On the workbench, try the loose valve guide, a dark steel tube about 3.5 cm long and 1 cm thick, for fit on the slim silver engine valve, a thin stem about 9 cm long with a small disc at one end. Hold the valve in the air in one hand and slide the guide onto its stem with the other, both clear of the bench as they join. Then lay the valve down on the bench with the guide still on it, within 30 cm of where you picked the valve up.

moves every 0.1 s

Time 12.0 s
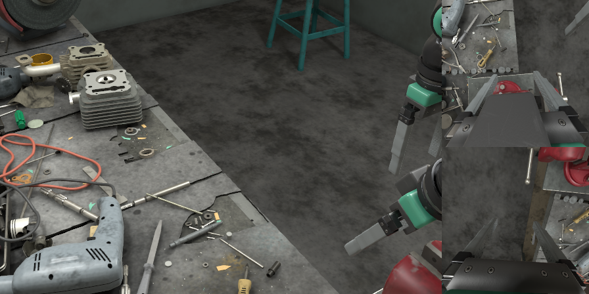C537 R583635424500600500414500448080e622530405 L557634381475588541586500552080e600553309

hold
B501499502
B503497506
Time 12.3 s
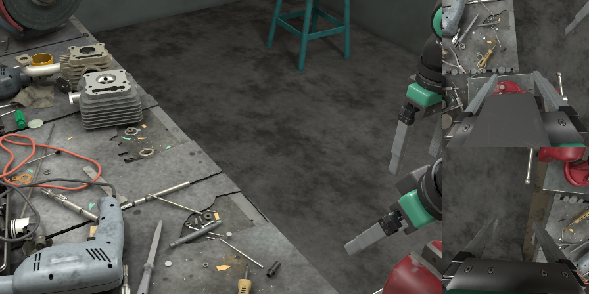C537 R583635424500600500415500448080e622530405 L557634381475588541585500552080e600553309

B506494512
B509492518
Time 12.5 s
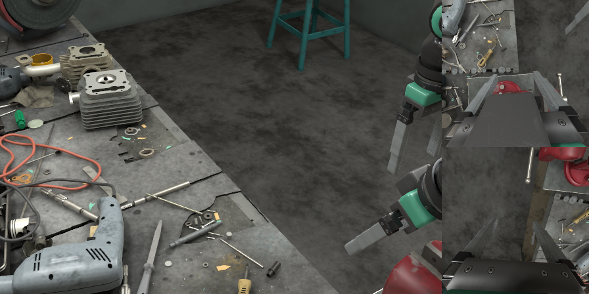C537 R582635424500600500415500447080e621530407 L557634381475588541585500553080e601553310

B513489525
B516486531
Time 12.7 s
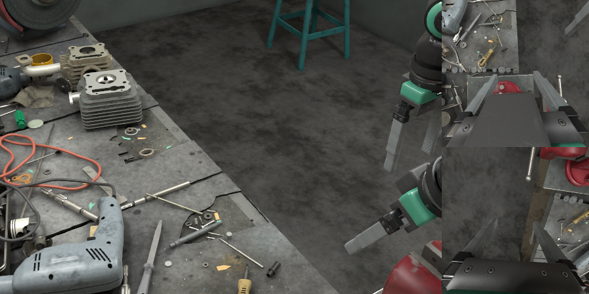C537 R580635426500600500417500444080e620530409 L556634382473588540583500556080e603553312

B519483538
B522480543
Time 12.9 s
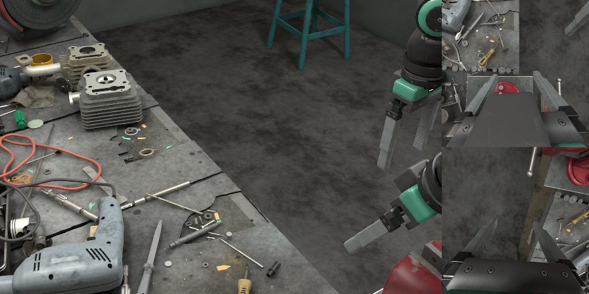C537 R577635428500600500420500440080e618530414 L556634383471588538580500560080e607553316

B525478549
B528476554
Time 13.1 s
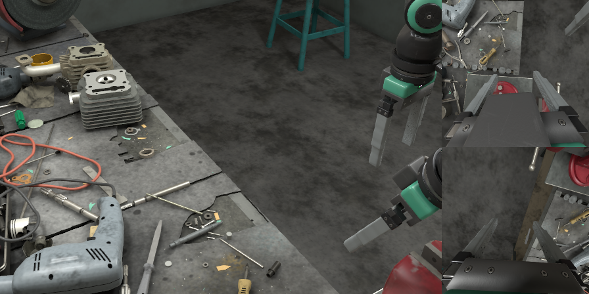C537 R574635431500600500424500434080e615530419 L556634385469588536576500566080e611553321

B531474559
B533472563
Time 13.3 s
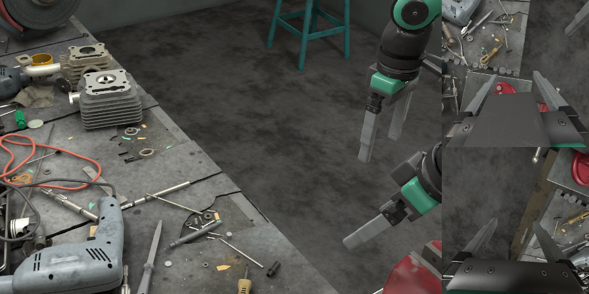C537 R569635434500600500430500428080e611530426 L555634386466588534570500572080e615553328

B535470567
B538469572
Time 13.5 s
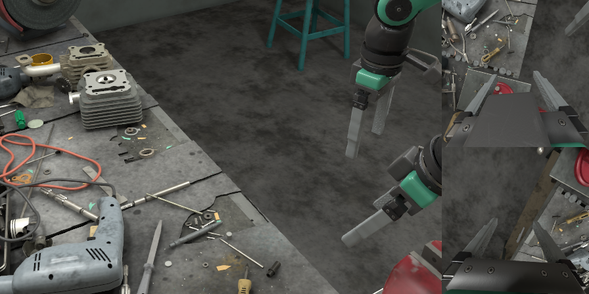C537 R563635437500600500437500422080e606530433 L554634388463588530563500578080e619553335

B540467576
B542466579
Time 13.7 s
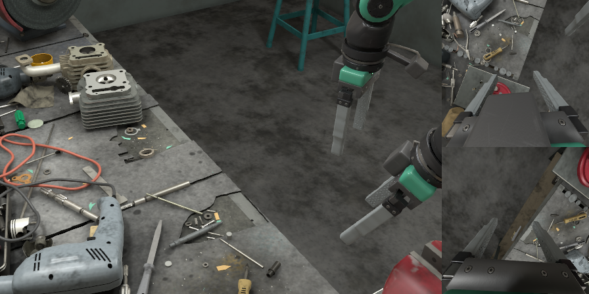C537 R556635440500600500446500416080e600530440 L552634390460588526554500584080e623553345

B543465581
B545464584
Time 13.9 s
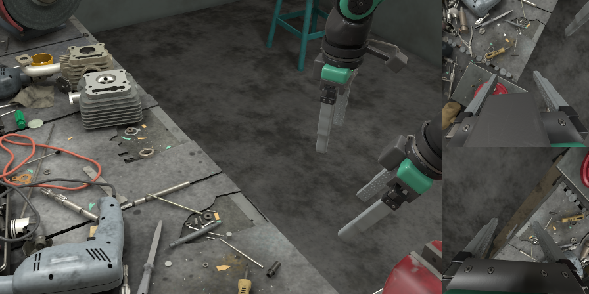C537 R549635442500600500457500410080e592530448 L550634392457588521543500590080e626553355

B546463586
B546462588
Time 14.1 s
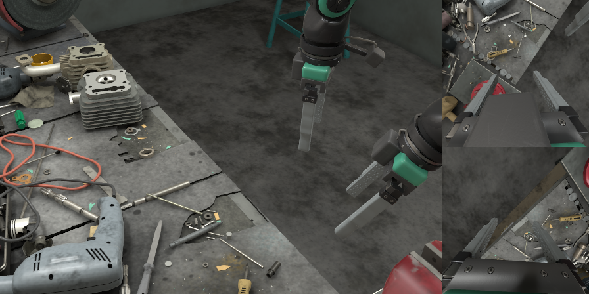C537 R540635443500600500468500405080e582530454 L548634394455588515532500595080e628553367

B547462589
B548462589
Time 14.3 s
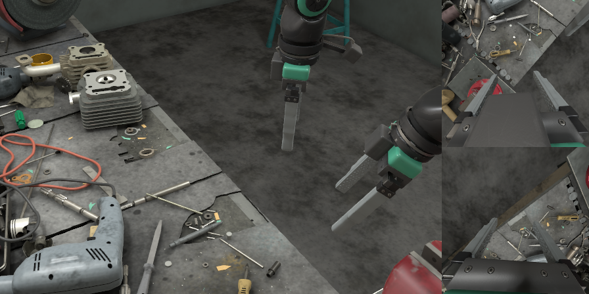C537 R532635443500600500481500402080e572530459 L546634395453588510519500598080e628553379

B548462589
B547462589
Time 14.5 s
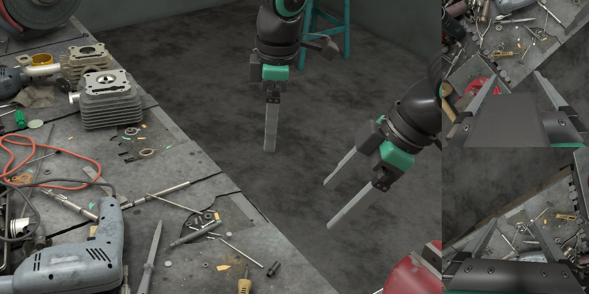C537 R523635442500600500493500400080e560530463 L543634397452588503507500600080e627553391

B547462589
B547462588
